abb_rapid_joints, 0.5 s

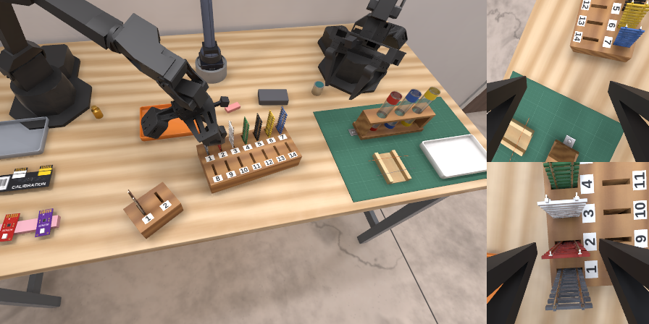R joints 53 24 82 16 61 127, 328 -30 104, -6 33 -94, 99 17 0, 50. L joints 39 -20 119 2 53 147, 325 245 205, 35 -32 -88, -91 -36 -23, 66. Camera 699 -71 588, -50 15 -85, 20 98 6
T_ROB_R: MoveAbsJ [53.1,24.1,81.9,16.4,61.2,127.1], vmax, fine, tool0;
T_ROB_R: g_MoveTo 50.0;
T_ROB_L: MoveAbsJ [39.4,-19.7,118.6,2.2,52.8,146.9], vmax, fine, tool0;
T_ROB_L: g_MoveTo 66.0;

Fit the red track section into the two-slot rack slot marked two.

T_ROB_R: MoveAbsJ [53.0,24.1,82.3,16.8,60.6,126.5], vmax, fine, tool0;
T_ROB_R: g_MoveTo 19.6;
